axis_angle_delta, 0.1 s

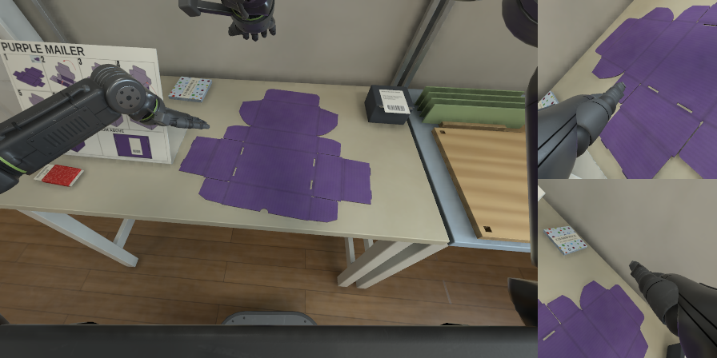R 567 40 1123, 0 0 -100, 100 0 0, 22, tips 47 87 62, 22 118 84, 4 125 90, -15 122 82, -34 104 70. L 531 210 930, -24 -4 -97, -88 44 20, 24, tips 47 -87 62, 22 -118 85, 3 -129 85, -15 -121 82, -33 -104 71. Base. Head 0 55. Camera 126 2 1374, 56 0 -83, 0 -100 0

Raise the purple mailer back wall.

right gripper: 2.3; thumb: 0.1 0.0 0.0; index: 0.1 0.2 -0.3; middle: 0.0 0.4 -0.5; ring: 0.0 0.0 0.0; little: 0.0 0.0 0.0
left position: 0.0 0.0 0.0; gripper: 2.4; thumb: 0.0 0.0 0.0; index: 0.0 -0.2 -0.3; middle: 0.0 0.0 0.0; ring: 0.0 0.0 0.0; little: 0.0 -0.1 0.0
base: 0.0 0.0 0.0
